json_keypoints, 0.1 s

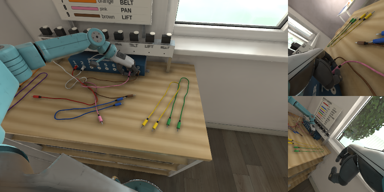R 433 -303 255, 16 23 -96, 76 59 27, 10, tips 17 29 106, 18 65 107, 6 44 74. L 583 270 21, 14 -9 -99, -25 96 -12, 1, tips 18 -35 107, 18 -56 109, 6 -45 62. Base. Camera 181 28 451, 56 23 -79, 38 -92 0
{"right": {"points": [413.6, -330.8, 370.1, 421.2, -312.0, 250.9, 444.2, -294.0, 259.0], "thumb": [17.2, 29.0, 106.0], "index": [18.0, 64.8, 107.4], "middle": [6.2, 43.7, 73.7]}, "left": {"points": [566.2, 280.5, 139.6, 580.1, 280.2, 20.0, 585.3, 260.2, 22.5], "thumb": [18.2, -34.8, 106.7], "index": [18.5, -55.9, 108.6], "middle": [6.2, -45.3, 62.2]}, "base": [0.0, 0.0, 0.000]}

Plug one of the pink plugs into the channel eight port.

{"right": {"points": [413.5, -330.6, 370.2, 420.9, -312.0, 250.9, 444.3, -293.7, 259.2], "thumb": [17.2, 28.9, 106.0], "index": [18.0, 64.8, 107.3], "middle": [6.2, 43.9, 73.3]}, "left": {"points": [564.8, 280.9, 139.3, 582.6, 280.5, 20.2, 587.6, 261.3, 22.7], "thumb": [19.2, -41.8, 102.7], "index": [19.5, -49.8, 104.5], "middle": [6.3, -45.3, 62.1]}, "base": [0.0, 0.1, 0.000]}
